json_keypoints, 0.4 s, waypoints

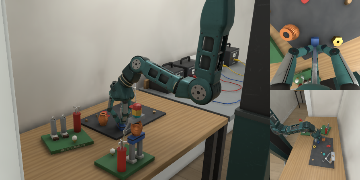R 413 52 48, 0 0 -100, -87 -50 0, 8, tips 0 -14 153, 12 7 153, -8 4 153. Camera -384 936 606, 60 -72 -34, -77 -64 2
{"arm": {"points": [413.1, 51.6, 168.1, 425.2, 58.6, 48.1, 401.3, 44.7, 48.0], "thumb": [0.0, -14.3, 152.5], "index": [11.5, 6.6, 153.1], "middle": [-7.7, 4.5, 153.1]}}

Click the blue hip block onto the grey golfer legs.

{"arm": {"points": [412.4, 51.8, 173.4, 421.0, 56.8, 53.4, 403.6, 46.8, 53.4], "thumb": [0.0, -1.8, 148.5], "index": [-1.8, -1.5, 145.9], "middle": [1.6, -0.7, 146.8]}}
